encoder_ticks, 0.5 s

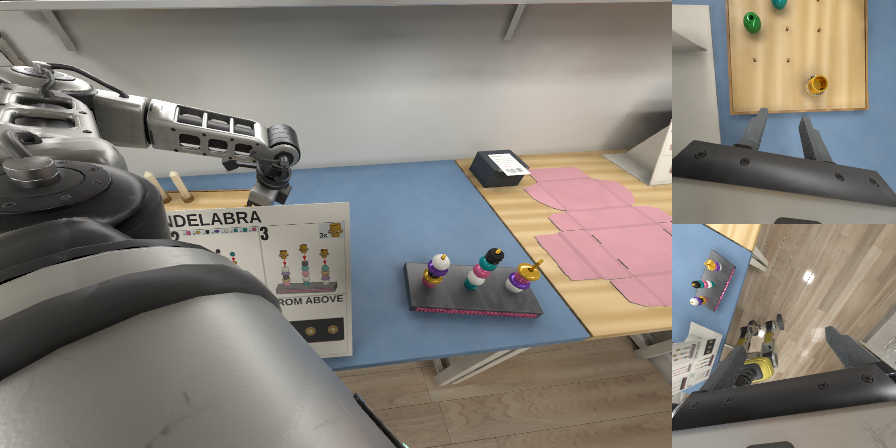R joints -9 137 38 86 -42 110 -154, 346 -312 523, 0 0 -100, 0 -100 0, 110. L joints 73 89 -96 116 -113 92 153, 271 482 96, -22 36 -91, 84 54 0, 44. Torso joints 465. Base. Head 44 48. Camera 97 55 516, 48 47 -74, 70 -72 0
1947,3608,2481,3030,1575,3298,292,110,2877,3060,957,3366,765,3092,3794,44,465,0,0,2048,2549,2591

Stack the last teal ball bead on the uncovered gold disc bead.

1947,3609,2481,3029,1575,3298,292,110,2885,3245,877,3289,789,2983,3733,44,464,0,0,2048,2548,2590
